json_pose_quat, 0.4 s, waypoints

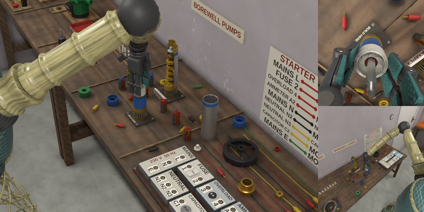R 674 -196 156, 0 0 -100, 97 26 0, 50. Base. Camera -387 -1409 1248, 56 58 -59, 72 -70 -1
{"arm": {"position": [0.674, -0.196, 0.156], "rotation": [0.002, -0.609, -0.793, 0.001], "gripper": 0.050}, "base": [0.000, 0.000, 0.000]}

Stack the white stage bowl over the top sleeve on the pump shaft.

{"arm": {"position": [0.673, -0.196, 0.144], "rotation": [0.001, -0.609, -0.793, 0.001], "gripper": 0.041}}
